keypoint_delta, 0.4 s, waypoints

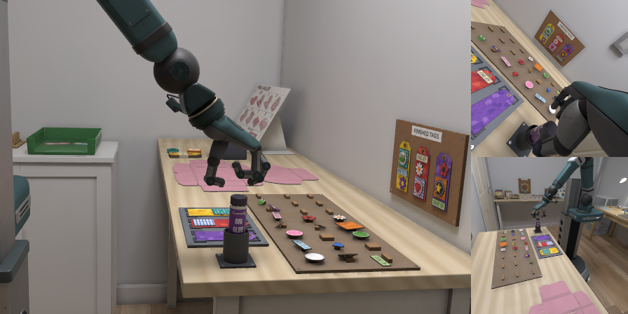R 10 219 930, 0 100 0, 97 -1 26, 26, tips 16 18 106, 17 75 107, 6 44 74. Base. Camera 343, 1 17 99, 100 -4 0

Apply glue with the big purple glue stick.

R500500502504500500495500498t500500500i500500500m500500500 B475500500
